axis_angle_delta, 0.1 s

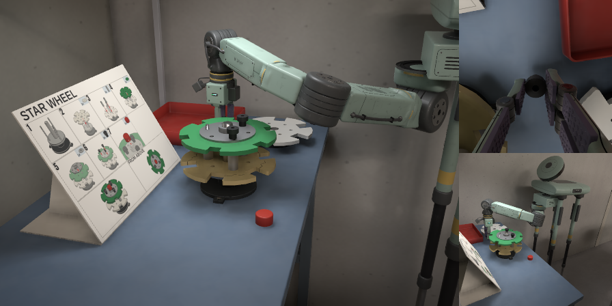R 725 60 934, 0 1 -100, -16 -99 -1, 25. Base. Camera 371 1198 1380, 26 -88 -39, -96 -28 -1

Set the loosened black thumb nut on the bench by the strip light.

position: 0.0 -0.1 -3.2; rotation: 0.00 0.00 -1.00 17.0; gripper: 1.9
